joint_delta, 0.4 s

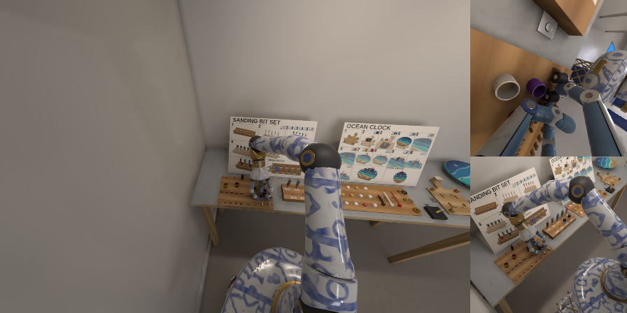R joints -10 57 33 79 -23 90 -145, 416 196 871, -50 -33 -80, -82 -11 56, 31, tips 0 29 102, 18 10 147, -19 11 146. Torso joints 516. Base. Camera 15 180 1541, 64 25 -72, 36 -93 0

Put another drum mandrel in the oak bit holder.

R500500500500500500500481t500500499i494496500m505497500 B500500500
